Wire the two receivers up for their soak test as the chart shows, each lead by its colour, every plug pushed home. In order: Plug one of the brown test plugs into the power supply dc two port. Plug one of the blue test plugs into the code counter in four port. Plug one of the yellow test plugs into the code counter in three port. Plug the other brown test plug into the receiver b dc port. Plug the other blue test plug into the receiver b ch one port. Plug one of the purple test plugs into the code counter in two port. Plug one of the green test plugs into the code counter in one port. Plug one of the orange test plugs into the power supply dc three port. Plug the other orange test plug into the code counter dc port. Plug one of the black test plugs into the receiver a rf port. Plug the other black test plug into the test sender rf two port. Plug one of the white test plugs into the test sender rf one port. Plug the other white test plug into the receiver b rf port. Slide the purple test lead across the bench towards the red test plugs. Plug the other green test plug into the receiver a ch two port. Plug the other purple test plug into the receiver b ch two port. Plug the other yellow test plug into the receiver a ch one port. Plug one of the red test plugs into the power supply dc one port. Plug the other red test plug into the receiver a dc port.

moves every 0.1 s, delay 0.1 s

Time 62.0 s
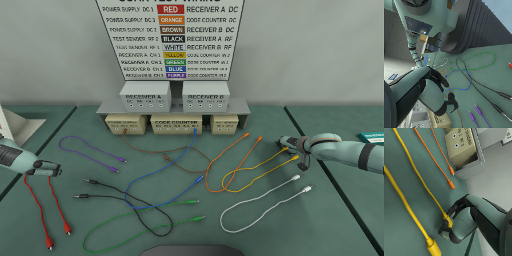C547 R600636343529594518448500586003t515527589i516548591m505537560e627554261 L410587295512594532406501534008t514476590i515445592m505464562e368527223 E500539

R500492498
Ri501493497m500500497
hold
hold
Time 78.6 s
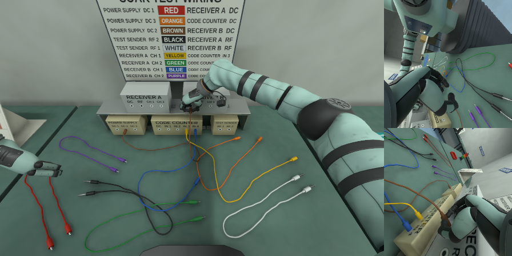C547 R496599366498597524400500493003t516527592i515547593m506538553e568554305 L410587295512594532406501534008t514476590i515445592m505464562e368527223 E500539

R501498502502502500500
R501498501502502500500e500497500
R502498501502502501500e501497500
hold
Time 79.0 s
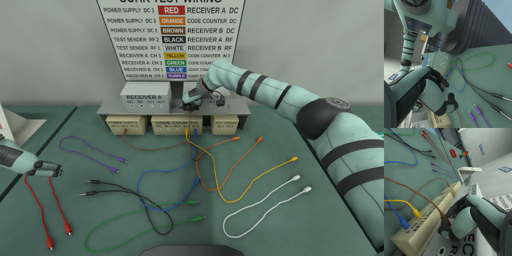C547 R496599368499596527400500495003t517527592i515547593m506538553e568553305 L411587295512594532406501534008t514476590i515445592m505464562e368527223 E500539

hold
hold
R503499501500498500500
R505499503500496499500
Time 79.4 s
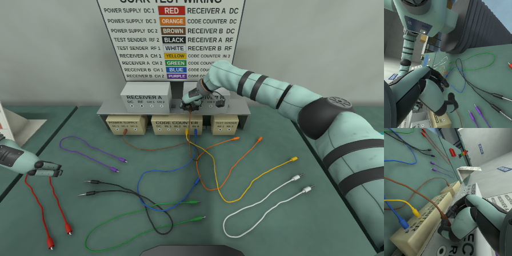C547 R496599368498596527400499496003t517527592i515547593m506538553e569553305 L411587295512594532406501534008t514476590i515445592m505464562e368527223 E500539

R505499504500496499500
R504499505500497500500t500522485
R503499505500498500500
R503499506500498500500
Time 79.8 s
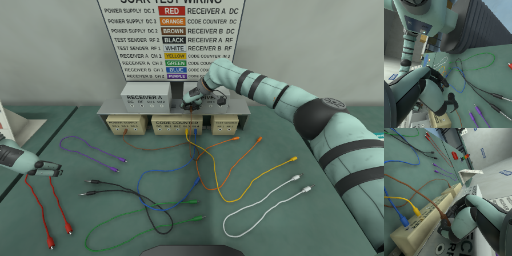C547 R497599369498596527401500490003t517527592i515547593m506538553e566554306 L411587295512594532406501534008t514476590i515445592m505464562e368527224 E500539

R503499507500497500500
R503500507
R503500507500499500500
R503500506
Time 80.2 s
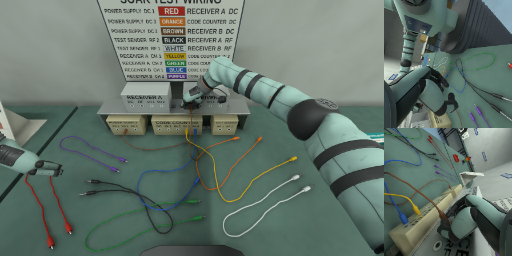C547 R497599371497596527401500486003t518527591i515547593m506538553e563554307 L411587295512594532406501534008t514476590i515445592m505464562e368527225 E500539

R503500505
hold
hold
hold
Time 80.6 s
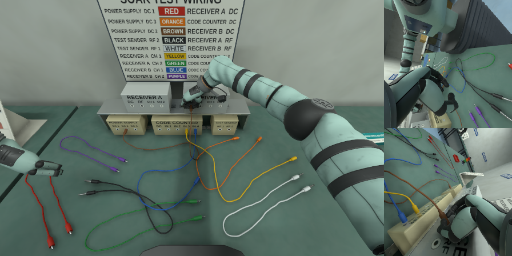C547 R496599372496596527401500485003t518527591i515547593m506538553e561554307 L411587295512594532406501534008t514476590i515445592m505464562e368527225 E500539

R504500502t498512494i502489493
R504499499t499500500i500499500
R503496490t500499500i500501500
R502492478t500498500i498501500
R502481470500502501500t501497500i499503500
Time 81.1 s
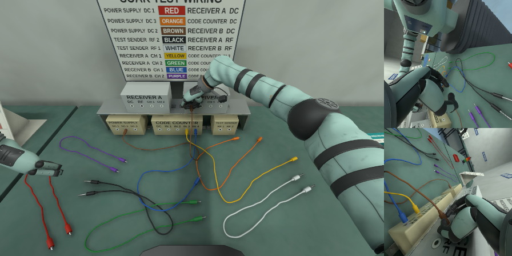C547 R497598370497596527401501485003t517527591i516548593m506538553e565554305 L411588295512594532406501534008t514476590i515445592m505464562e368527223 E500539

R502473467500504501500t500495500i499506500m500499502
R502482466500508500500t498497499i499506499m500499505e526478494
R503496466500513500500t497499499m500498506e526479492
R504507465500517500500t497501499i500502499m500499506e522482492
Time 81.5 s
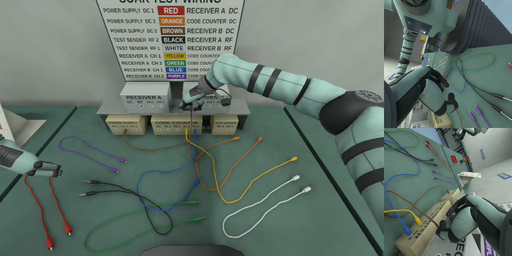C547 R497591357498596528400500493009t518523591i515552593m506537555e578546304 L410587295512594532406501534008t514476590i515445592m505464562e368527223 E500539

R504514464501518500500m500500505e517486493
R504518462501518500500t499501500
R505520462500518500500
R504520464500518500500
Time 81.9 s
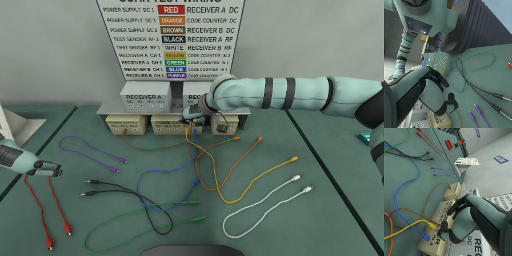C547 R499597341507595530402501520009t515524590i515554592m506537562e587539300 L410587295512594532406501534008t514476590i515445592m505464562e368527223 E500539

R504521465501519500500
R504521465501519500500
R504521466501519500500
R504522467501519500500
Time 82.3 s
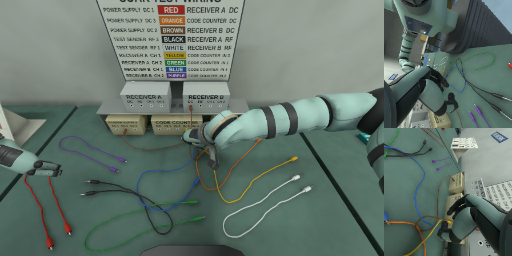C547 R501606325515595528412500547009t515524590i515554592m506537562e587544300 L410587295512594532406501534008t514476590i515445592m505464562e368527223 E500539

R504522467501519499500
R503522471501517499500
R503522478501515499500
R502521487500510499500
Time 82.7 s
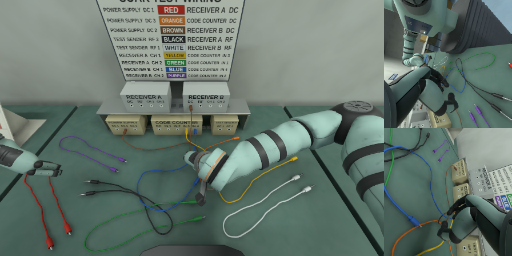C547 R503617312523594525428499569009t515524590i515554592m506537562e579555303 L410587295512594532406501534008t514476590i515445592m505464562e368527223 E500539

R501520493500505499500
R501512497500503500500
R502505498
hold
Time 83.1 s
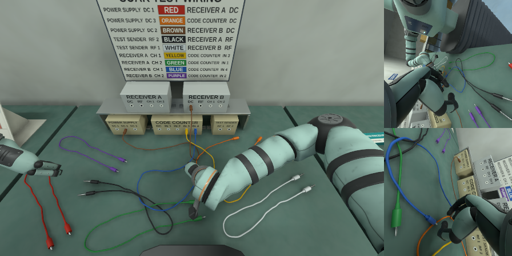C547 R503625308526594522436500577009t515524590i515554592m506537562e575562303 L411587295512594532406501534008t514476590i515445592m505464562e368527223 E500539

hold
hold
R500511498500499500500t499497500i499503500
R500523497
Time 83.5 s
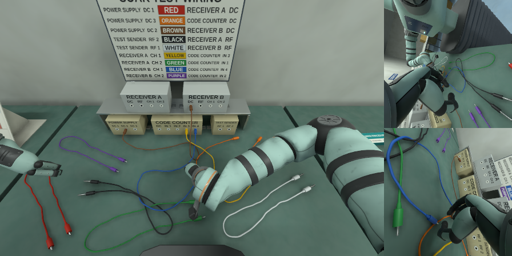C547 R503627308526594522436500577009t515524590i515555592m506537562e575563303 L410587295512594532406501534008t514476590i515445592m505464562e368527223 E500539

R501522498500499500500
R501517498t500499500i500501500e498509498
R501512498
R501508499
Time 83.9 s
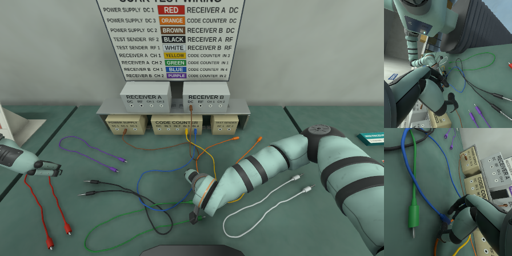C547 R503636307526594522435500576013t514522590i514557592m506537562e575569301 L410587295512594532406501534008t514476590i515445592m505464562e368527223 E500539

R500503499
R501501499
R501501499
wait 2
R503499500t501505500i501496501
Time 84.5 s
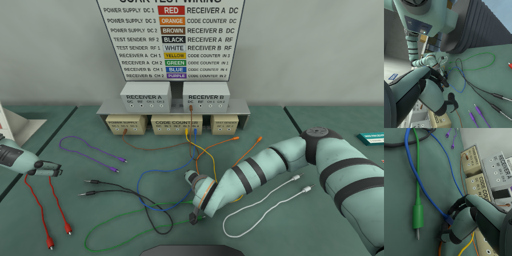C547 R503638307526594522435500576012t514522590i514557591m506537562e574571301 L410587295512594532406501534008t514476590i515445592m505464562e368527224 E500539

R504497502
R504497501
R502497500i500495500
Ri500495500
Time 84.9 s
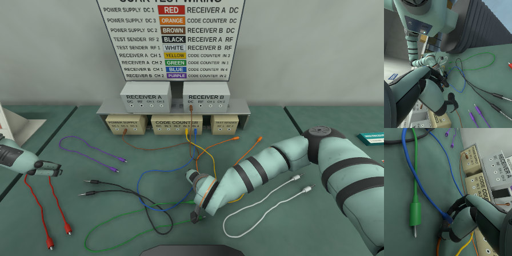C547 R504637308526594522435500576007t515526590i515553592m506537562e576570301 L410587295512594532406501534008t514476590i515445592m505464562e368527223 E500539

Rt500501500i500495500
Rt500498500i500499500
Rt500501499i501498498m500500499
R501496499t500504498i501496497m500500497
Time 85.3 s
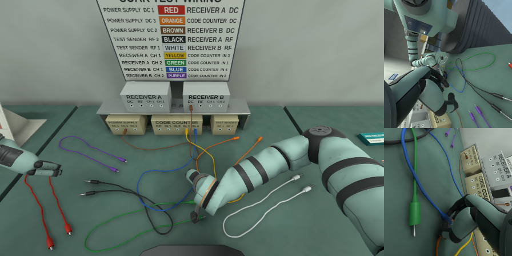C547 R504637308526594522435500576005t515526591i515550592m506537562e575570301 L410587295512594532406501534008t514476590i515445592m505464562e368527223 E500539

R501494499t500506497i501495496
R501491499m500500497
R501489499t501506498i501494498m500500497
R501492499
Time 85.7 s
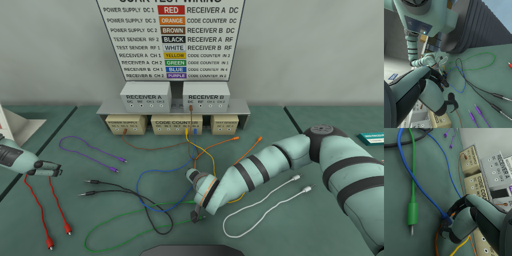C547 R504636308526594522435500576003t515527589i515549591m506537560e576568301 L410587295512594532406501534008t514476590i515445592m505464562e368527223 E500539

Rm500500497
Rt500506498i501493497
hold
R500499497t500509497i501491495m500500498
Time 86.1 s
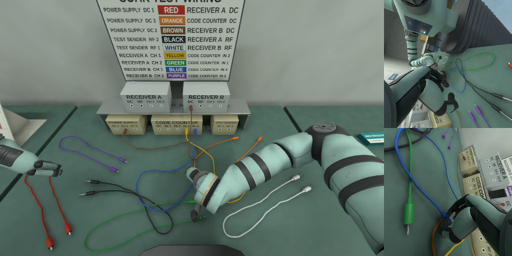C547 R504633308526594522435500576002t515528590i516549592m506537556e576567301 L410587295512594532406501534008t514476590i515445592m505464562e368527223 E500539

R495498489t501515493i503485491
R489495481t502520489i504481486m500501498e484505502
R487486477500499500500t503520488e481500503
R488477479500497500500t503520488i505480485
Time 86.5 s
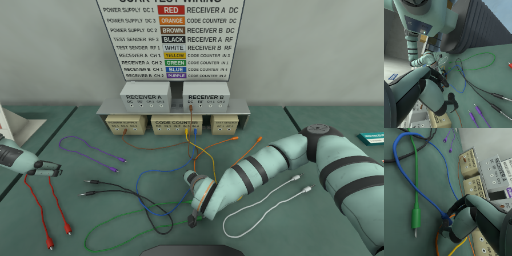C547 R501633304526594522435500576002t515528590i515548592m506537554e572569302 L410587295512594532406501534008t514476590i515445592m505464562e368527223 E500539

R497474496499493501500i504480485m500500499
R507474514498489501500
R514473527497486502500
R516473533497483502500
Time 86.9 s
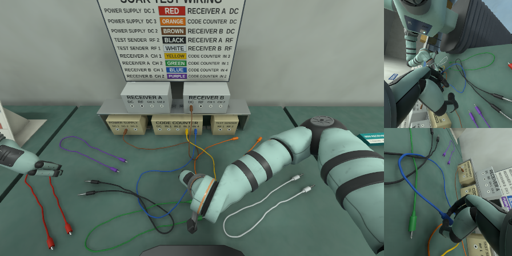C547 R500623302523595523427500569001t515529590i516548592m506538553e575562303 L411588295512594532406501534008t514476590i515445592m505464562e368527224 E500539

R517473535497482502500
R517474536497483502500
R517474536497483502500
R517474537497482502500
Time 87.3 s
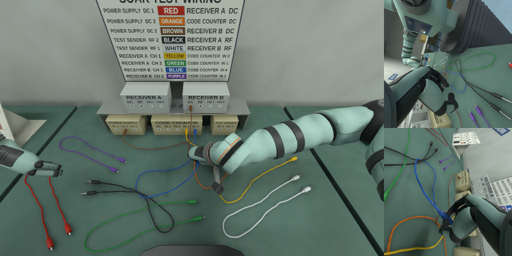C547 R505613315515596524414501550001t515529590i516548592m506538553e591547298 L410587295512594532406501534008t514476590i515445592m505464562e368527223 E500539

R517474537497482502500
R517474538497483502500
R516477538497484501500
R514481536497484501500
